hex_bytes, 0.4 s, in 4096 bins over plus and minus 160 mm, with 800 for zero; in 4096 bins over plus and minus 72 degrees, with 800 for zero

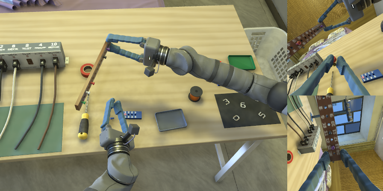R -74 697 654, -96 0 27, 0 -100 0, 29. L -59 784 464, -14 14 98, 76 65 1, 8. Camera 942, 4 84 54, 100 -5 0

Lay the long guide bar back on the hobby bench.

800800800800800800DEF58AA307FA6CA71A5C2EF6
